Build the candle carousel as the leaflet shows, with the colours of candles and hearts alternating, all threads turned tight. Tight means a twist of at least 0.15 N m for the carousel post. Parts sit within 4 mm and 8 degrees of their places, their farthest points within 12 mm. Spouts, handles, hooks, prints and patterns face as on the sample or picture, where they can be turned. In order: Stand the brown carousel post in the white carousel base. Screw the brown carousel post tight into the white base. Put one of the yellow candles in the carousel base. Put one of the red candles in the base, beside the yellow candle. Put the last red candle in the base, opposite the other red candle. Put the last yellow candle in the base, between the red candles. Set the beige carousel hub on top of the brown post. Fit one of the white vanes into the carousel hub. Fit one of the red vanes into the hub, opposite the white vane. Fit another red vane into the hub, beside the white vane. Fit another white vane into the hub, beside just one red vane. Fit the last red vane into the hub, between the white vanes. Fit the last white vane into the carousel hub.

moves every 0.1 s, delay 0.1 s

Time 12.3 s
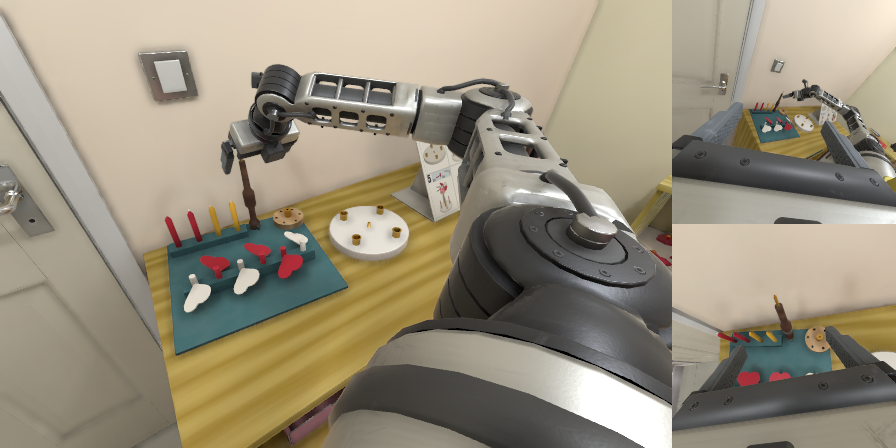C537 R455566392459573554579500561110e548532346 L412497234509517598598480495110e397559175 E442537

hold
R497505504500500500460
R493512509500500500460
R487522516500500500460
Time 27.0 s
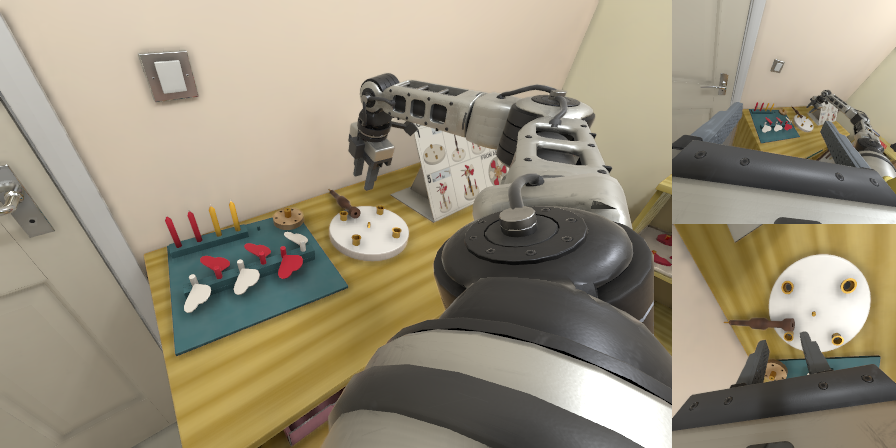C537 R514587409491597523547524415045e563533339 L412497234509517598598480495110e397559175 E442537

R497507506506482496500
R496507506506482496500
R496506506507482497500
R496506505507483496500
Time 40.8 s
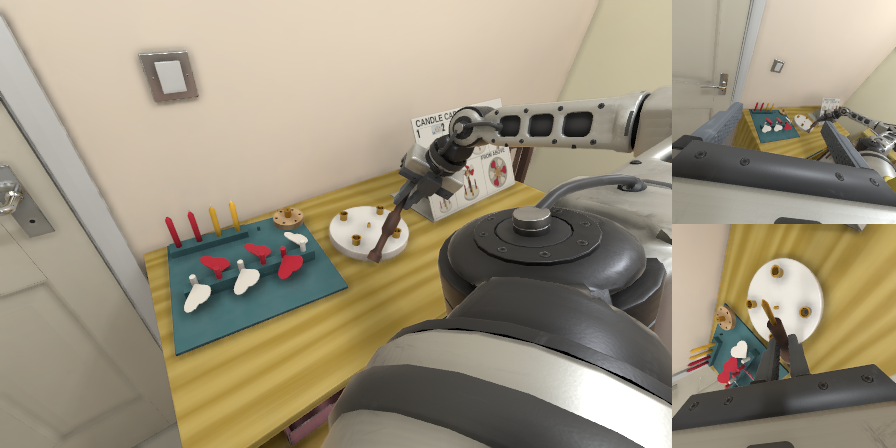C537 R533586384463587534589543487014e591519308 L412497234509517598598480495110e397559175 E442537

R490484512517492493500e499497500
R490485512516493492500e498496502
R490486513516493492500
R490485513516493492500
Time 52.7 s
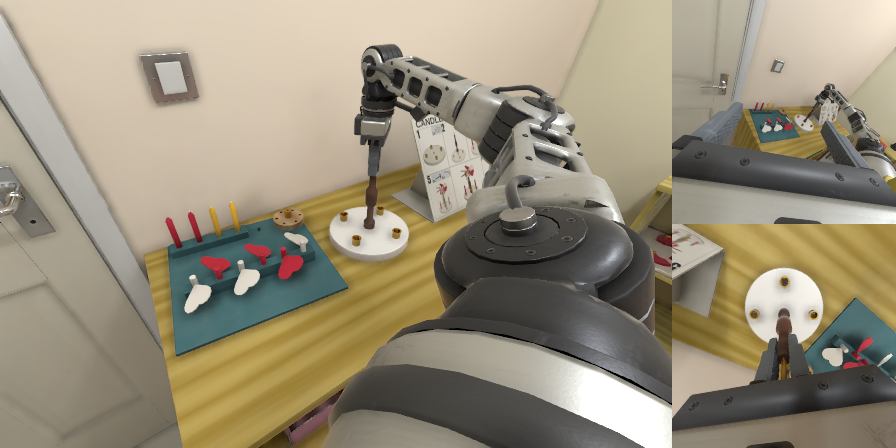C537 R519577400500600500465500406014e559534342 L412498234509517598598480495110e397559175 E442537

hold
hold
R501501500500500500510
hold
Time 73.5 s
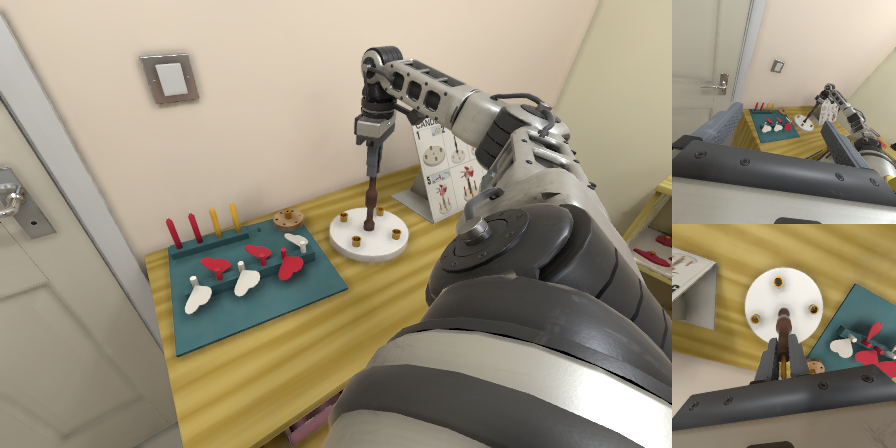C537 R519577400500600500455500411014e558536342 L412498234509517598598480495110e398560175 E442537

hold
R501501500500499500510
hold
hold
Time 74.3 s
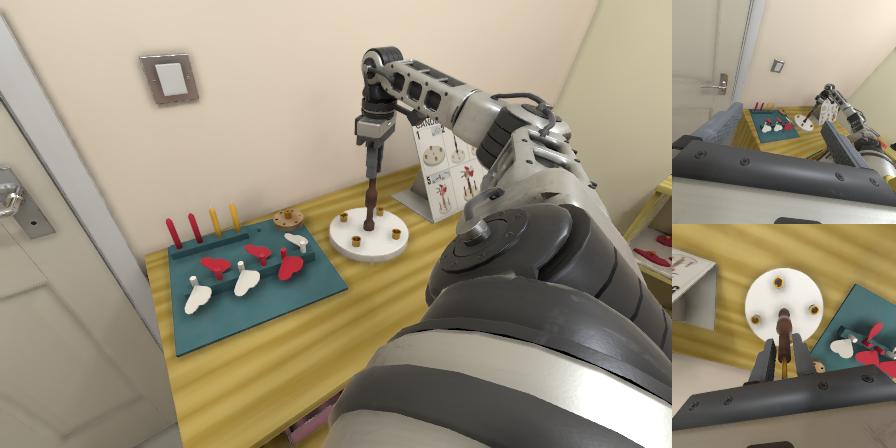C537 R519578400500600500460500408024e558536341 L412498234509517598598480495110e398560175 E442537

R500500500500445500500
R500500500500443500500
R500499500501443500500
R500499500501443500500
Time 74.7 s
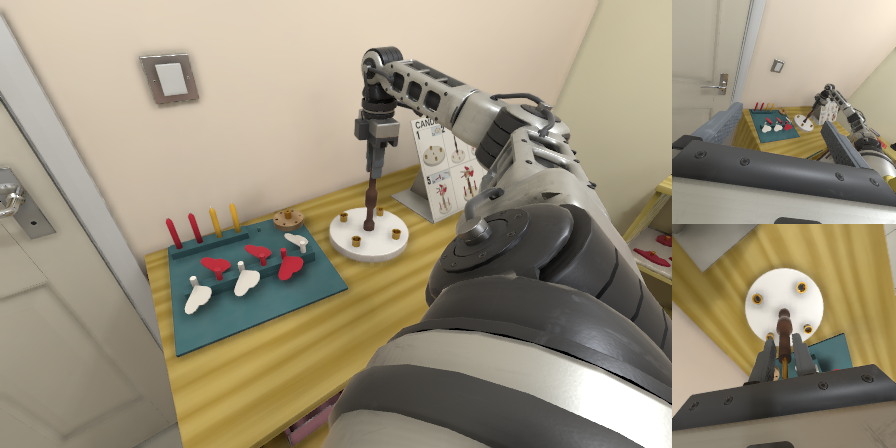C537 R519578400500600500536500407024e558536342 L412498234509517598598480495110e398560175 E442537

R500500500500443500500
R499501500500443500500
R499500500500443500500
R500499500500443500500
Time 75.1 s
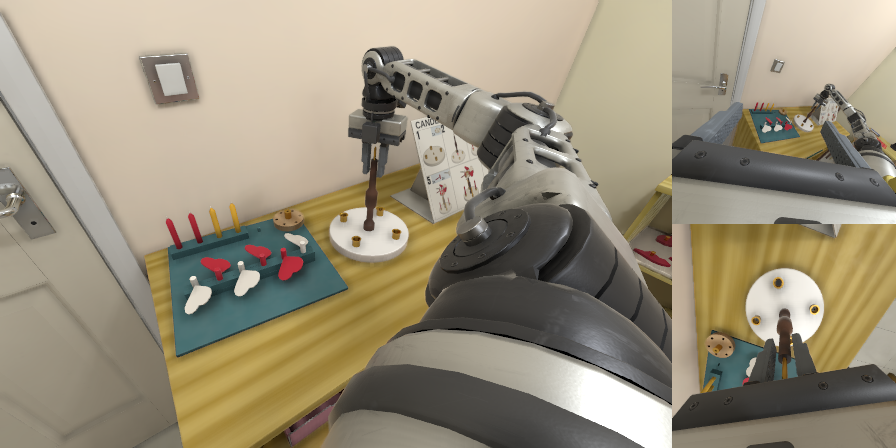C537 R519577400500600501593500464024e559536341 L412498234509517598598480495110e398560175 E442537

R500500500500442500500
R500500500500442500500
R500500500500443500500
R500500500500443500500
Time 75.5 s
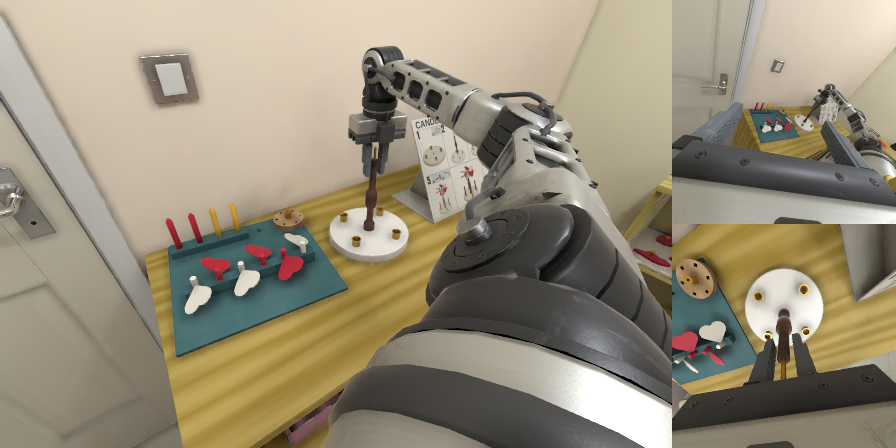C537 R519577400500600500589500545024e559536341 L412498234509517598598480495110e398560175 E442537

R500500500500443500500
R500500500500443500500
R500500500500443500500
R500500500500443500500
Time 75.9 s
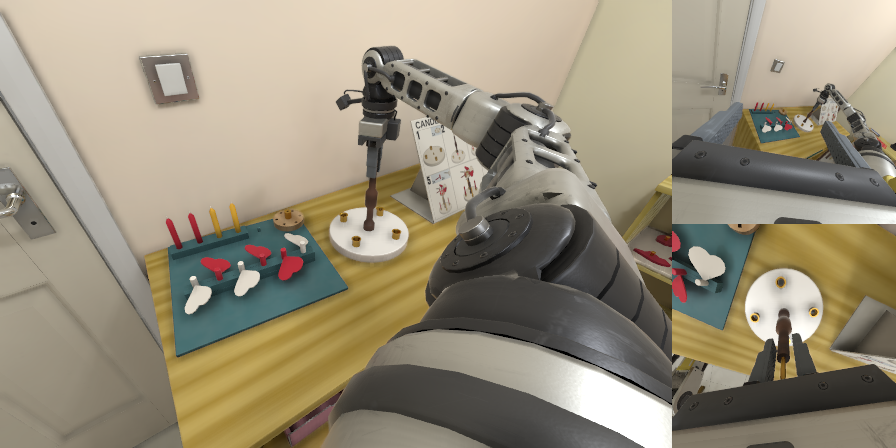C537 R519577400500600500527500596024e558536341 L412498234509517598598480495110e398560175 E442537

R500500500500443500500
R500500500500443500500
R500500500500443500500
R500499500500442500500
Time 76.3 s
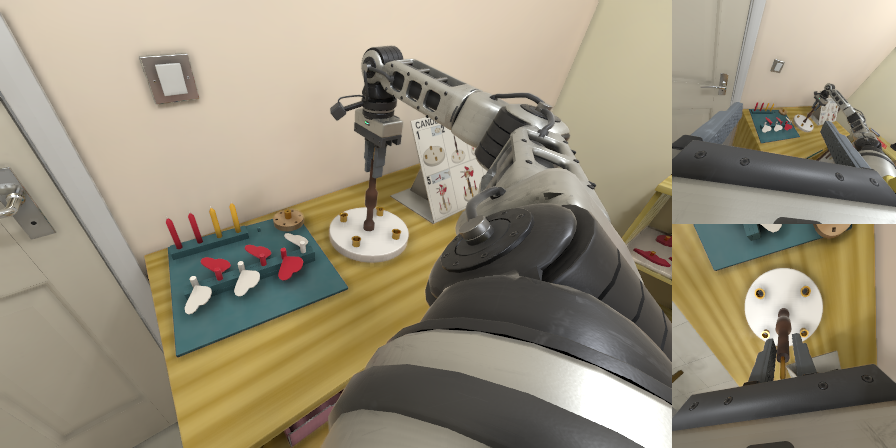C537 R519577400500600500447500585024e558536342 L412498234509517598598480495110e398560175 E442537

R501499500500442500500
R501500500500443500500
R500500500500443500500
R500500500500447500500
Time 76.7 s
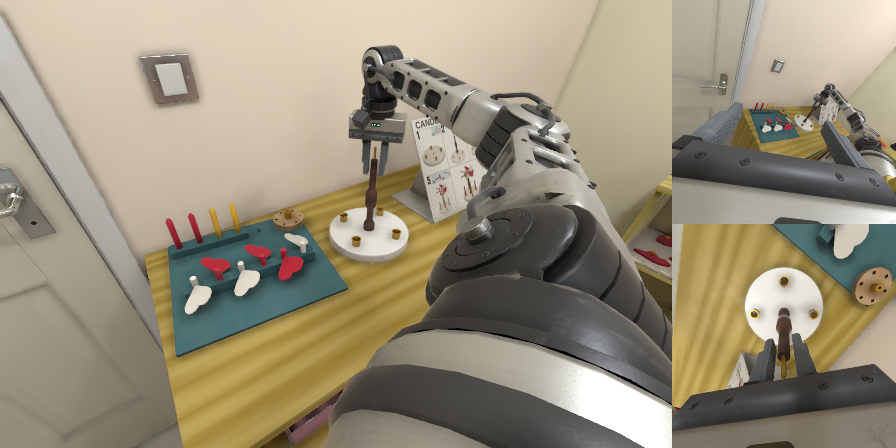C537 R519577400500600500401500517024e558536342 L412498234509517598598480495110e398560175 E442537

R500500500500466500500
R500500500500487500500
hold
R500500500500500500476
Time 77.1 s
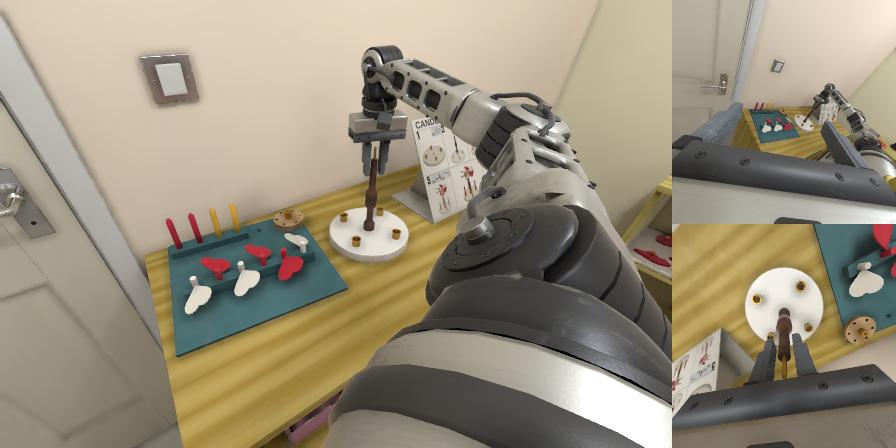C537 R519577400500600500403500476024e558536342 L412498234509517598598480495110e398560175 E442537

hold
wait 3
R500505500
R500509500500504500500
R500510500500523500500
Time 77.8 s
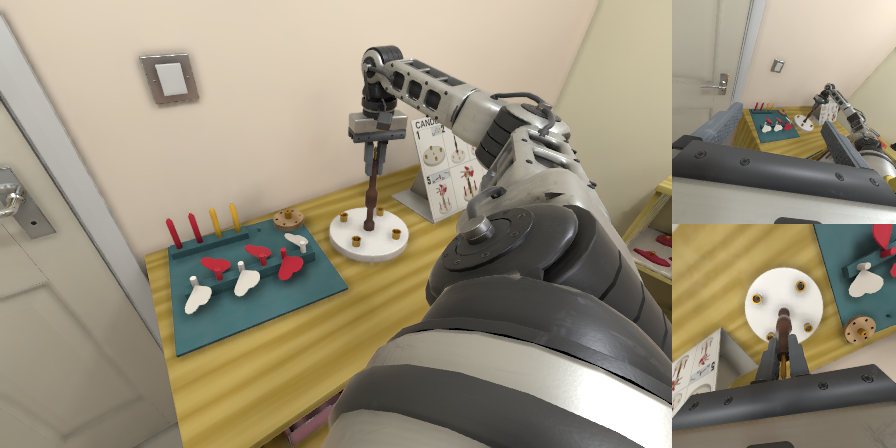C537 R519577400500600500403500476014e558536342 L412498234509517598598480495110e398560175 E442537

R500511500500544500500
R500511500500555500500
R500511500500557500500
R500510500499558500500
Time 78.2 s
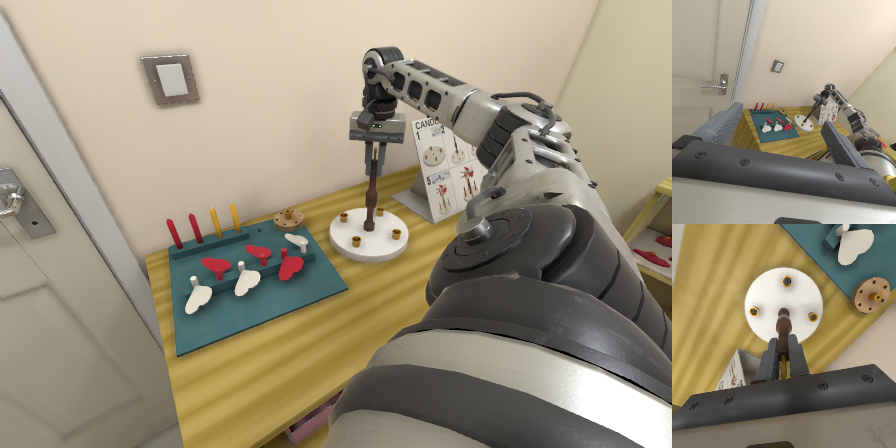C537 R519577401500600500404500528014e559536342 L412499234509517598598480495110e398560175 E442537

R499510500499558500500
R499510500499558500500
R499510500499558500500
R499510501499558500500
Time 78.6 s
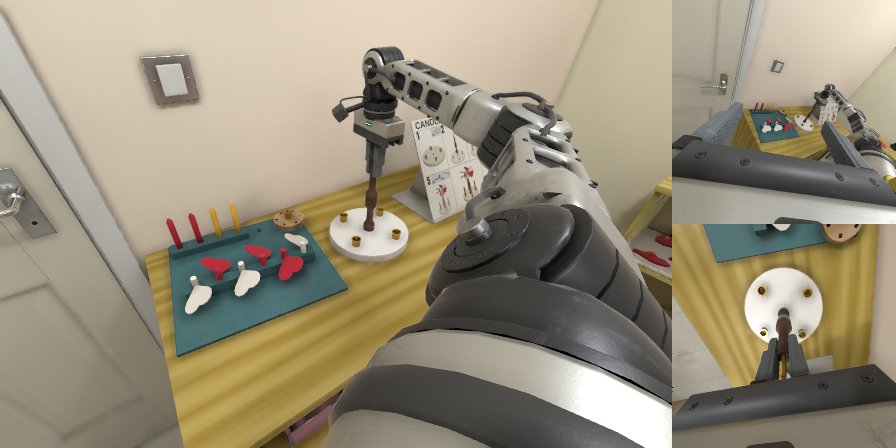C537 R519577401500600500457500590014e559536342 L412499234509517598598480495110e398560175 E442537

R499510501499557500500
R499510501500557500500
R499510501500558500500
R499510501500558501500
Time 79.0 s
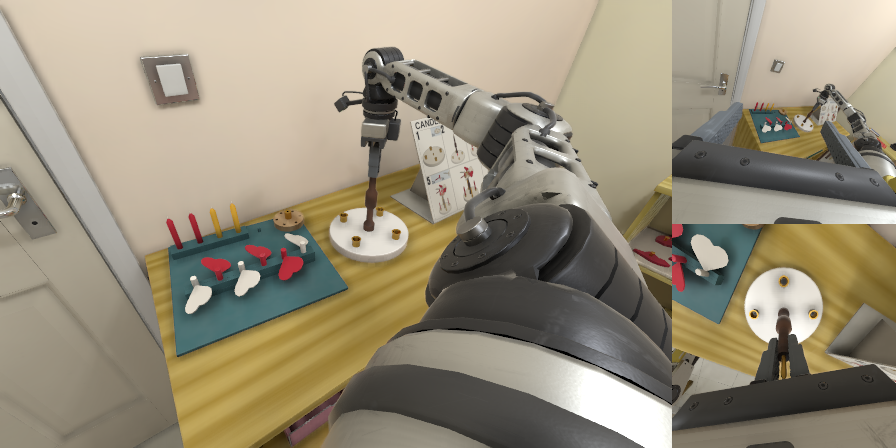C537 R519577401500600500537500593014e559536342 L412498234509517598598480495110e398560175 E442537

R499510501500558501500
R499510502500558500500
R499510502500558500500
R499510502500558500500
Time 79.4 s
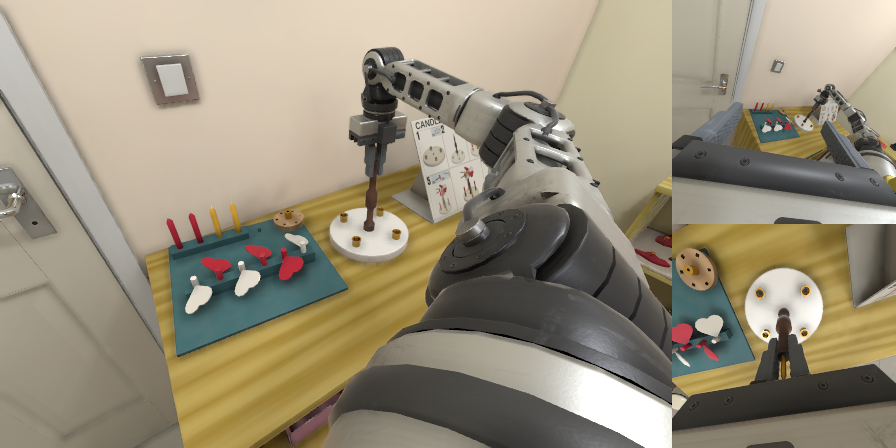C537 R519577401500600501594500534014e559536342 L412498234509517598598480495110e398560175 E442537

R500510502500558500500
R500510502500558500500
R500510502500557500500
R500510502500558500500
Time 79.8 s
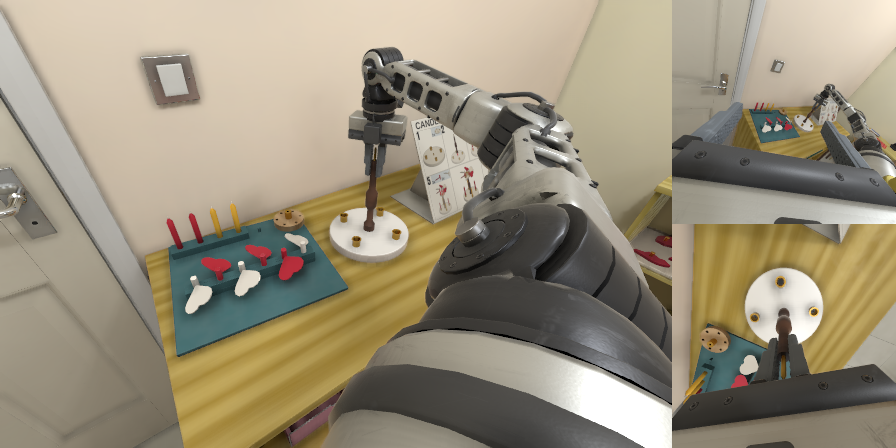C537 R519577400500600500588500453014e559536342 L412498234509517598598480495110e398560175 E442537

R500510502500558500500
R500510502500558500500
R501510502500558500500
R501510501500558500500
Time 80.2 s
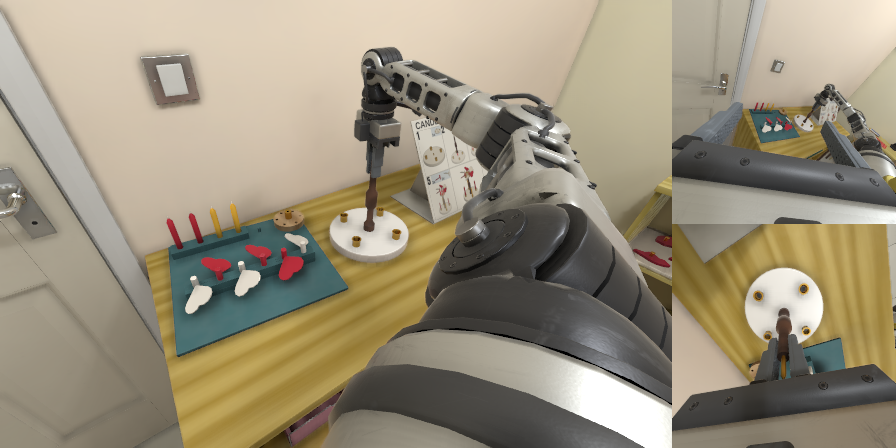C537 R519577401500600500525500403014e558537342 L412498234509517598598480495110e398560175 E442537

R501510501500554500500
R501510501500535500500
hold
R501509501500503500500
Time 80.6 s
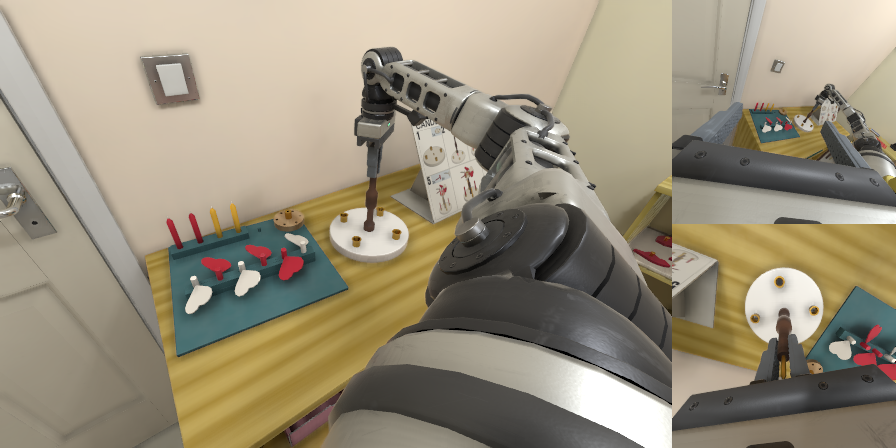C537 R519577401501600500457500410014e558537342 L412498234509517598598480495110e398560175 E442537

hold
hold
R501506501
R501502501500500500510
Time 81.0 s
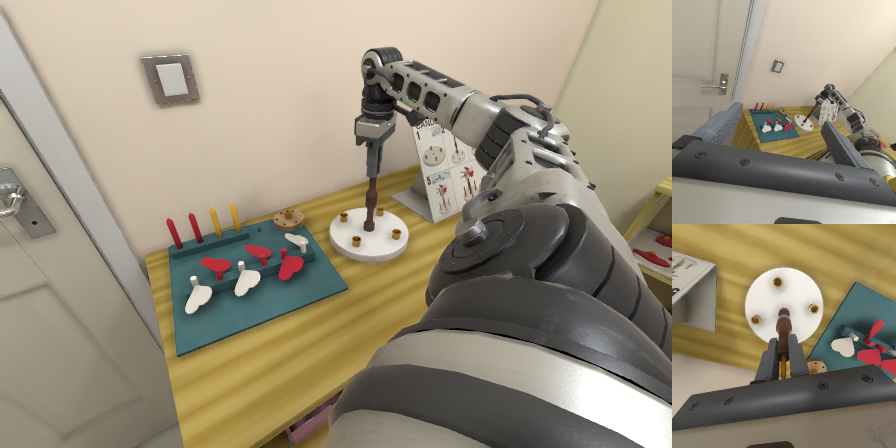C537 R519577401500600500454500411014e558537342 L412498234509517598598480495110e398560175 E442537

hold
R500500500
hold
R499499500500496500500
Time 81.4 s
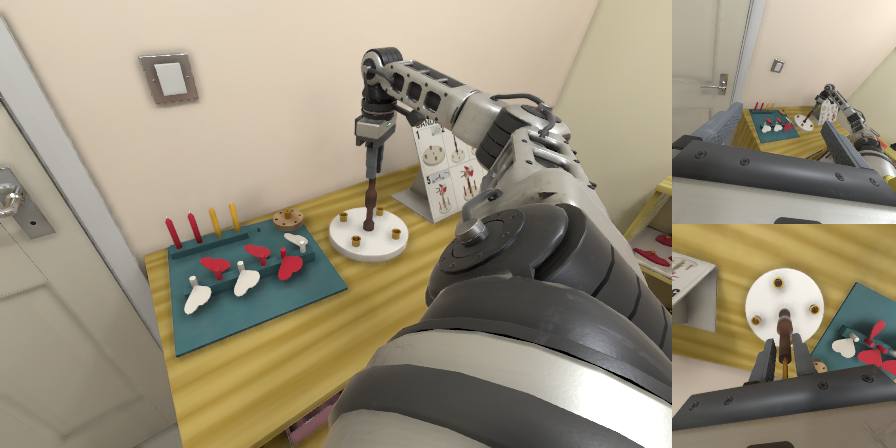C537 R519578400501600500454500411024e558536341 L412498234509517598598480495110e398560175 E442537

R500500501500478500500
R500500501500458500500
R500500500500448500500
R499500500500446500500
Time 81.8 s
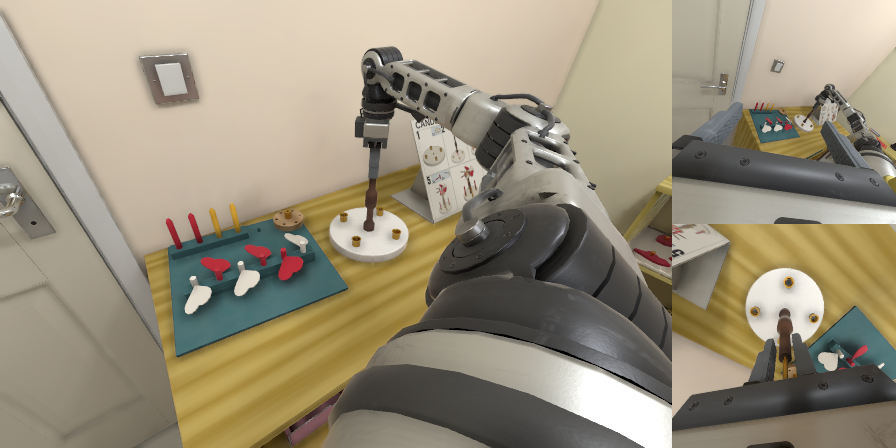C537 R519578400501600500493500400024e558537341 L412498234509517598598480495110e398560175 E442537

R500500500500446500500
R500500500500446500500
R500500500500446500500
R500500500500445500500
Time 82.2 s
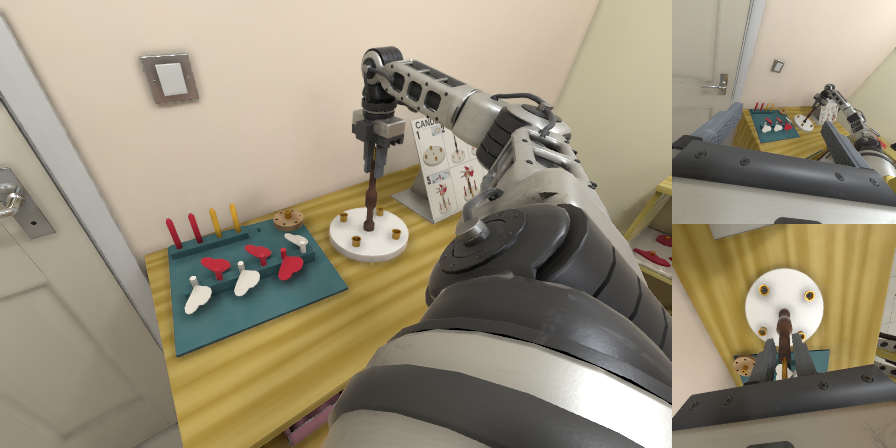C537 R519577400500600500566500425024e558536341 L412498234509517598598480495110e398560175 E442537

R500500500500445500500
R500500500500446500500
R500500500500446500500
R500500500500446500500
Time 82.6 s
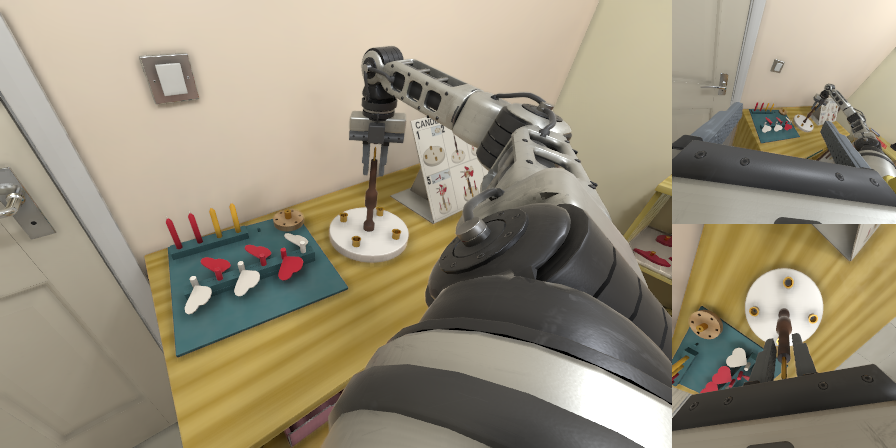C537 R519577400500600500600500494024e558536341 L412498234509517598598480495110e398560175 E442537

R500500500500446500500
R500500500500446500500
R500500500500446500500
R500500500500446500500
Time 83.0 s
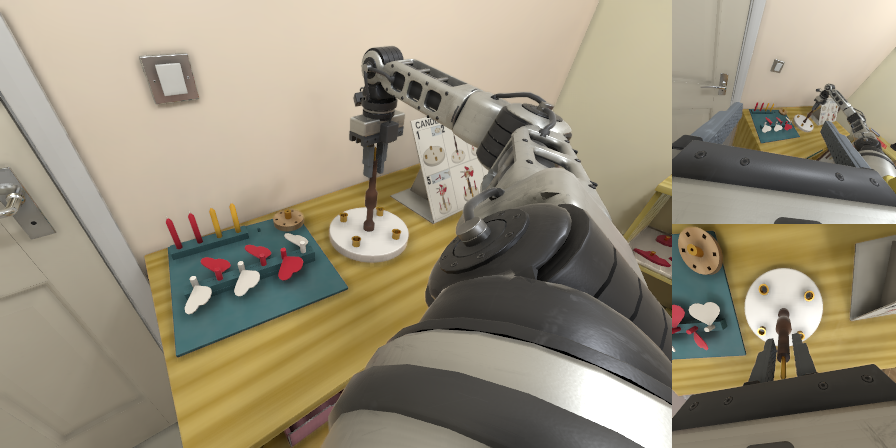C537 R519577400500600500574500567024e558536341 L412498234509517598598480495110e398560175 E442537

R500500500500445500500
R500500500500445500500
R500500500500446500500
R500500500500446500500
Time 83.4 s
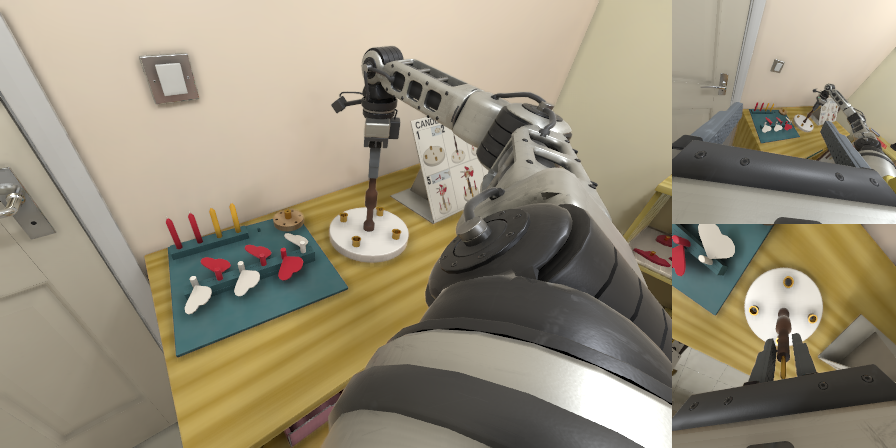C537 R519577400500600500504500600024e558536341 L412498234509517598598480495110e398560175 E442537

R500499500500446500500
R500499500500446500500
R500500500500446500500
R500500500500445500500
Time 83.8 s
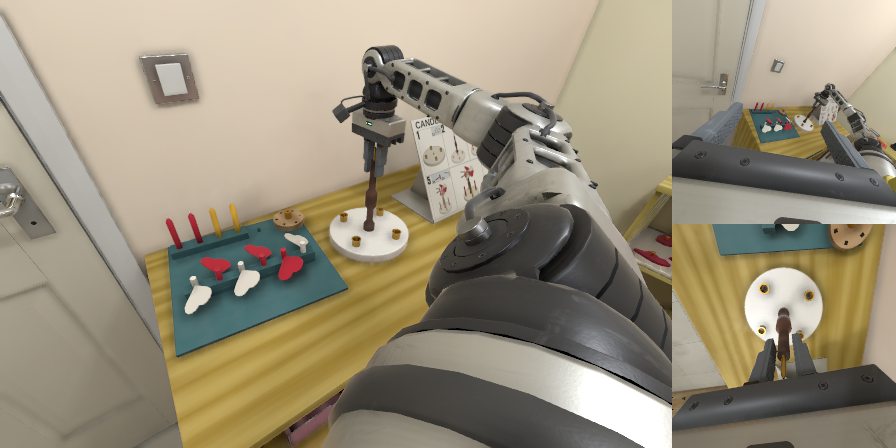C537 R519577400500600500432500573024e559536341 L412498234509517598598480495110e398560175 E442537

R500500500500445500500
R500500500500449500500
R500500500500468500500
R500500500500488500500
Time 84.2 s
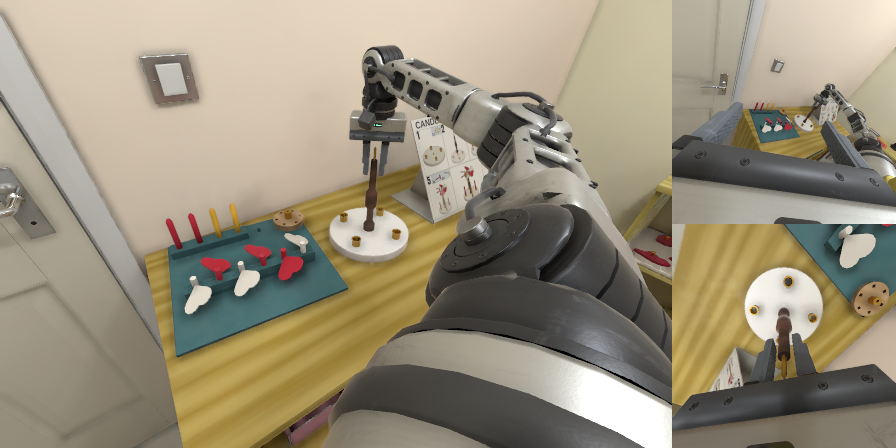C537 R519577400500600500400500508024e559536341 L412498234509517598598480495110e398560175 E442537

hold
R500500500500500500476
hold
hold
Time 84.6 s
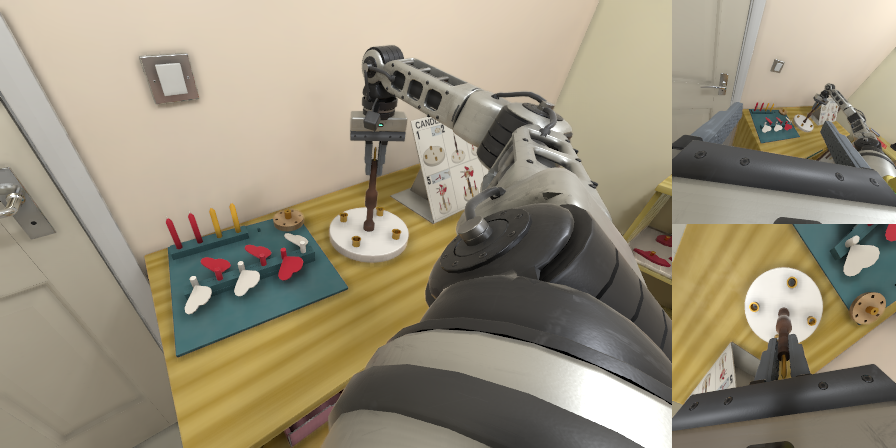C537 R519577400500600500400500503014e559536341 L412498234509517598598480495110e398560175 E442537

hold
R500501500
R500505500
R500510500499504500500
R500511500499522500500
R500511500499541500500
R500511501499551500500
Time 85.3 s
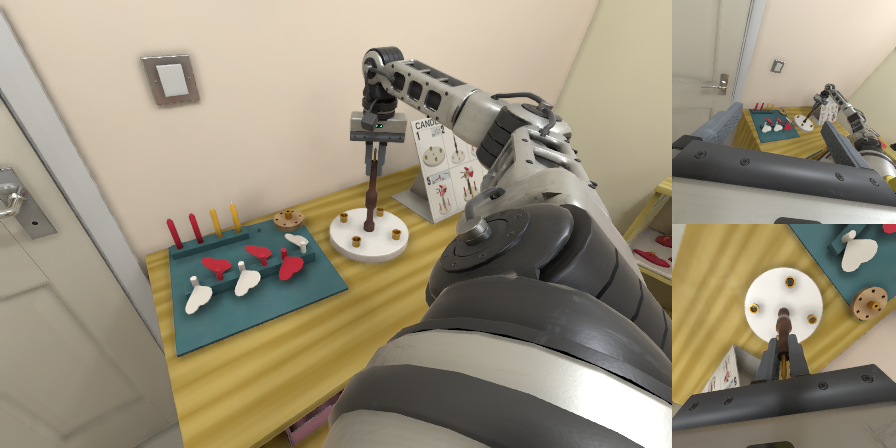C537 R519577401500600500401500516013e559536342 L412499234509517598598480495110e398560175 E442537

R500511501499553500500
R500511500499554500500
R499511501499554500500
R499511501499554500500
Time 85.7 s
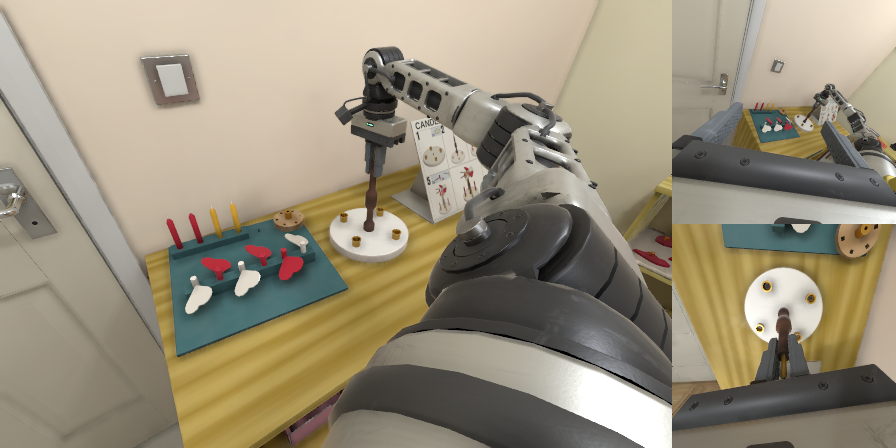C537 R519577401500600500439500579013e559536342 L412499234509517598598480495110e398560175 E442537

R499511501499553500500
R499511501499553501500
R499511501499554501500
R499511501499554501500
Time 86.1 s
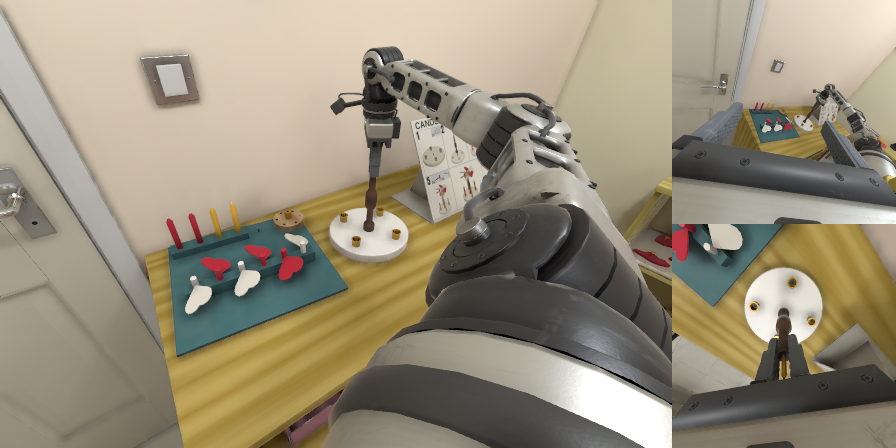C537 R519577401500600500511500599013e559536342 L412499234509517598598480495110e398560176 E442537

R499511501500554500500
R499511501500554500500
R499511502500554500500
R500510502499554500500
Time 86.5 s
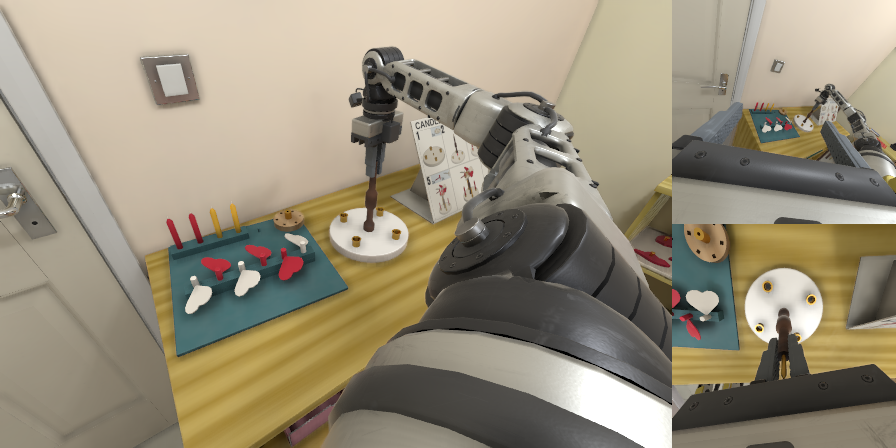C537 R519577401500600501578500563013e559536342 L412498234509517598598480495110e398560175 E442537

R500510501499555500500
R500510501499555500500
R500509501499551500500
R500509501499534500500
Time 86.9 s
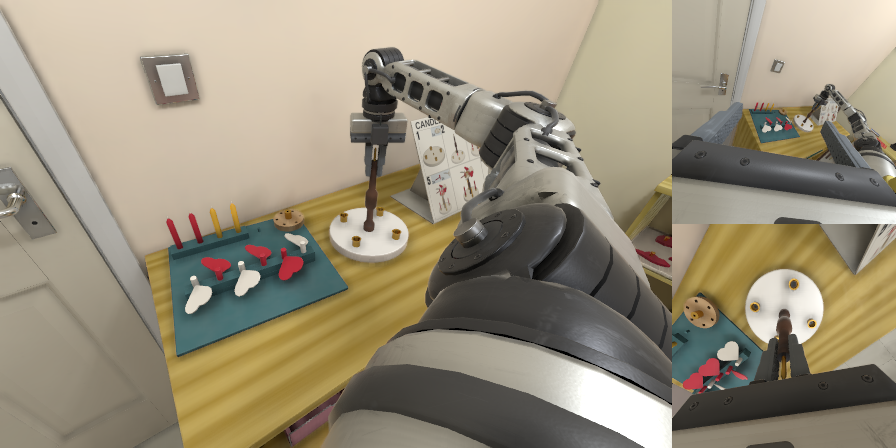C537 R519578401500600501600500491014e559536342 L412498234509517598598480495110e398560175 E442537

hold
hold
hold
R500508501499524500500
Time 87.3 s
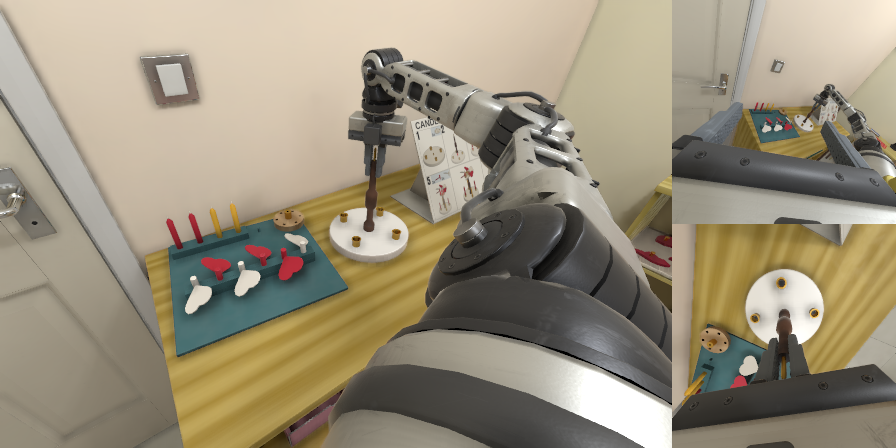C537 R519578401500600501593500464014e559536342 L412498234509517598598480495110e398560175 E442537

R500508501499547501500
R500508501499557501500
R500508501499555501500
R500507501499536500500
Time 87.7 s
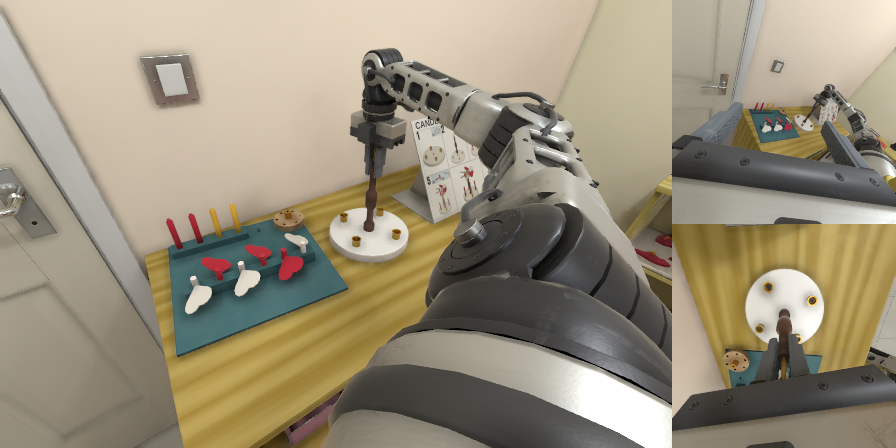C537 R519578401500600501563500423014e559536342 L412498234509517598598480495110e398560175 E442537

R500507501500515500500
hold
hold
R500504501e498508501
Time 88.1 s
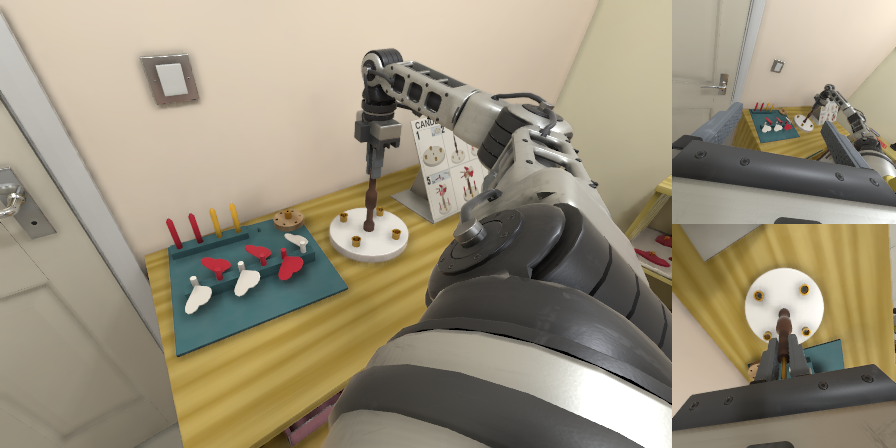C537 R519578400500600501537500407014e559536342 L412498234509517598598480495110e398560175 E442537

R500502501500501500516
R500501501
hold
R500499500500501500500
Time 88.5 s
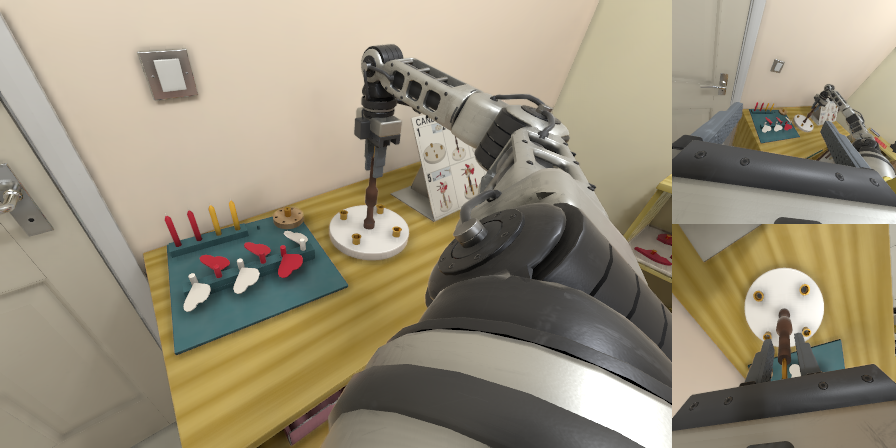C537 R519577400500600500537500407030e558537341 L412497234509517598598480495110e397558175 E442537

hold
R495497499
R491492497
R486489495502496501500
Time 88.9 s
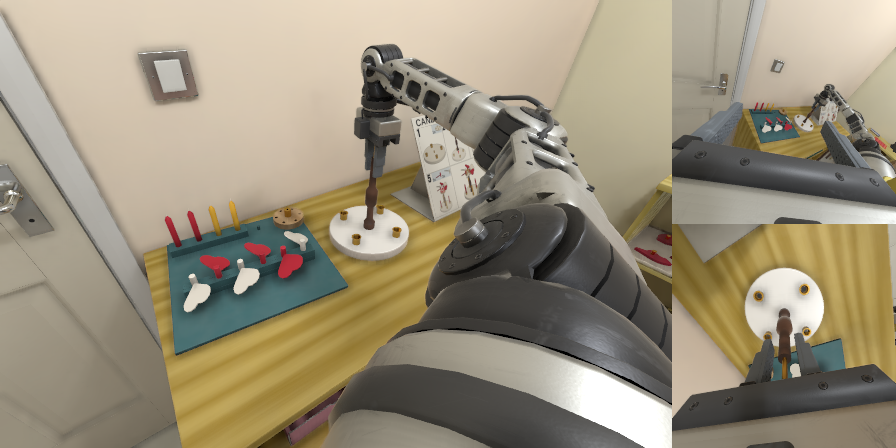C537 R519576400500600500536500407030e557537342 L412497234509517598598480495110e397558175 E442537

R483488496504492502500
R479491499505489503500
R475495502506487503500
R472499504506485503500
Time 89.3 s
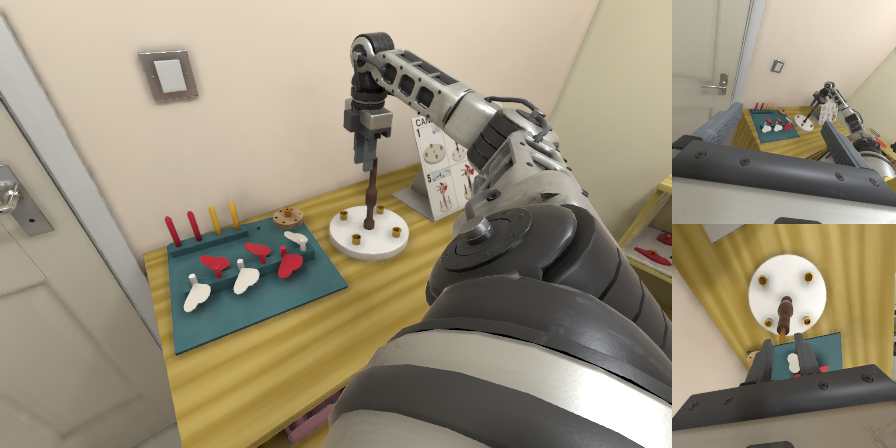C537 R512572399498600505545505411030e556539343 L412497234509517598598480495110e397559175 E442537

R473501506506485503500
R476502506506488503500
R482502504505491502500
R491501502
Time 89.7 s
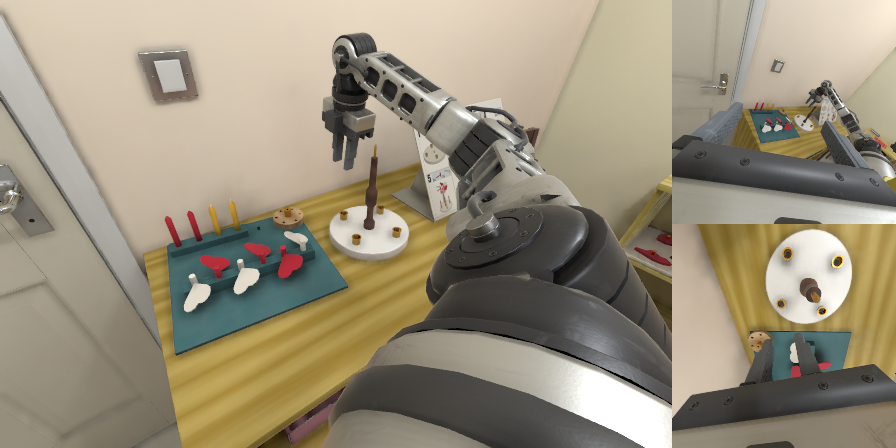C537 R500572401492599512561515422030e551542344 L412497234509517598598480495110e397559175 E442537

R497501501501498501500
hold
hold
hold
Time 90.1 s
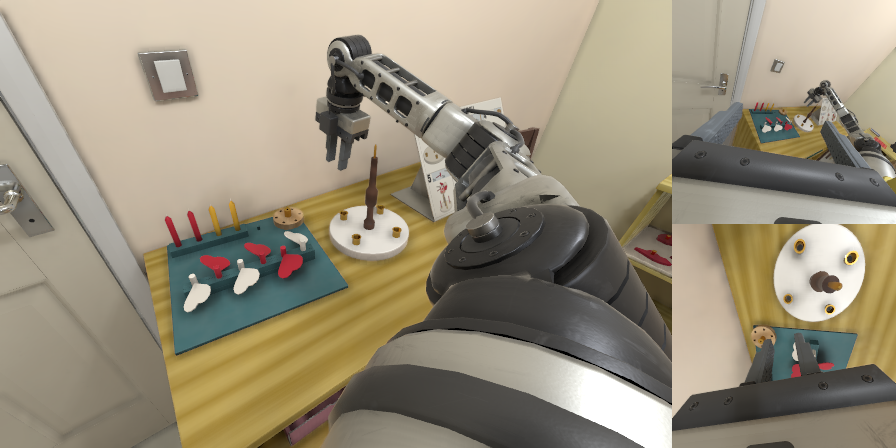C537 R498572401490598515565518426030e550543344 L412497234509517598598480495110e397559175 E442537

R499501499
R495503499500499499500
R490507499501497498500e494501502
R484510498502494497500e491502503
R479512497503493496500e489502503
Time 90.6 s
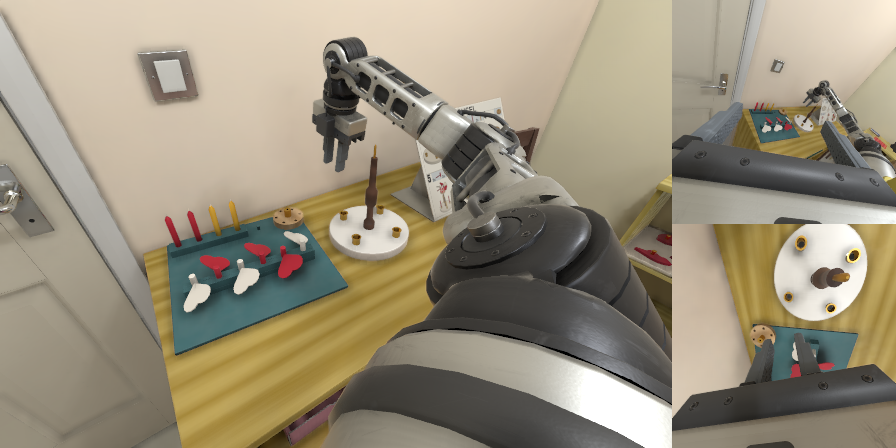C537 R496573401491598515566517427030e549543345 L412497234509517598598480495110e397559175 E442537

R473513496505491495500e485503504
R468513495506489494500e484503503
R464513493507487494500e481502504
R460512492509485494500e477501505
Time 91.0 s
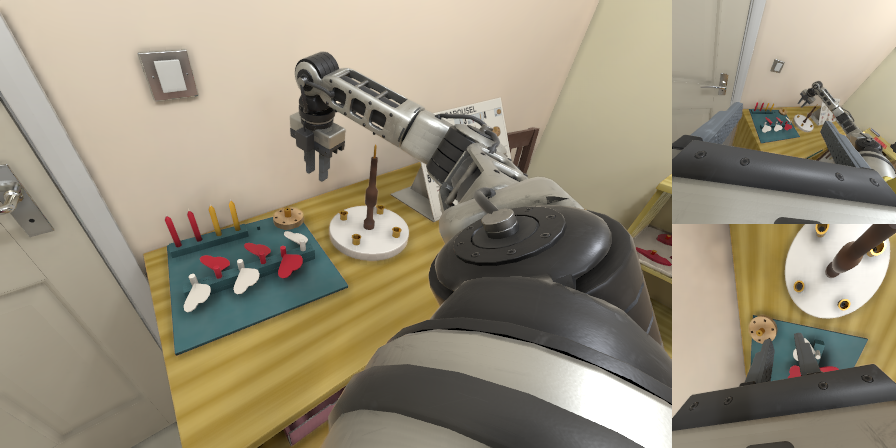C537 R485579399496598520577516438030e543544346 L412497234509517598598480495110e397559175 E442537

R458510491510484493500e476499504
R456506490511483493500e474496504
R456502489512482493500e475494503
R457500488513482493500e474490503
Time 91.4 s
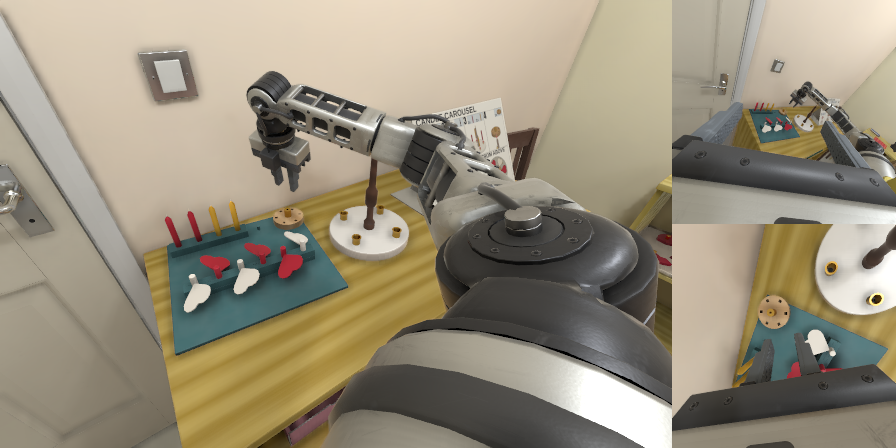C537 R467583396499594534590515460030e533544348 L412497234509517598598480495110e397559175 E442537

R459498488514482493500e475488502
R463495489514483493500e477487501
R467494489513484494500e480488500
R472493491512486494500e483489499
